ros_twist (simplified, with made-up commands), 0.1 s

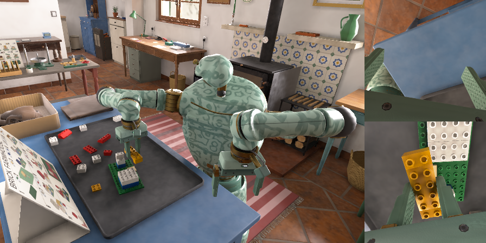R 483 -234 108, 0 1 -100, 90 -43 0, 30. L 568 196 182, 1 0 -100, 53 -85 1, 110. Base. Camera 1105 281 664, -80 -39 -46, -46 89 4

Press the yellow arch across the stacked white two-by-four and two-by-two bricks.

right_twist: {linear: {x: 0.064, y: -0.077, z: -0.022}, angular: {x: 0.00, y: 0.01, z: -0.46}}
right_gripper: {position: 0.000}
left_twist: {linear: {x: 0.000, y: 0.000, z: 0.000}, angular: {x: 0.00, y: 0.00, z: 0.00}}
left_gripper: {position: 0.110}
cmd_vel: {linear: {x: 0.000, y: 0.000}, angular: {z: 0.00}}
